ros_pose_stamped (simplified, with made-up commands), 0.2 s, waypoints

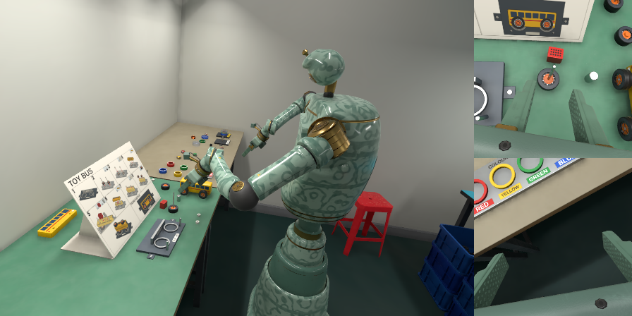R 362 -430 145, 53 -14 -84, -23 -97 1, 110. L 556 103 131, 59 -9 -80, -16 -99 0, 40. Base. Camera 201 1131 720, 13 -92 -37, -98 -19 12
right_pose: {position: {x: 0.3617, y: -0.4298, z: 0.1449}, orientation: {x: 0.952, y: -0.111, z: 0.283, w: 0.040}}
right_gripper: {position: 0.1100}
left_pose: {position: {x: 0.5557, y: 0.1031, z: 0.1313}, orientation: {x: 0.946, y: -0.075, z: 0.315, w: 0.024}}
left_gripper: {position: 0.0399}
base: {forward: 0.0000, left: 0.0000, turn_left: 0.000}

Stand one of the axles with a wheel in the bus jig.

right_pose: {position: {x: 0.3617, y: -0.4297, z: 0.1450}, orientation: {x: 0.952, y: -0.111, z: 0.283, w: 0.040}}
left_pose: {position: {x: 0.5649, y: 0.1026, z: 0.1212}, orientation: {x: 0.946, y: -0.073, z: 0.316, w: 0.023}}
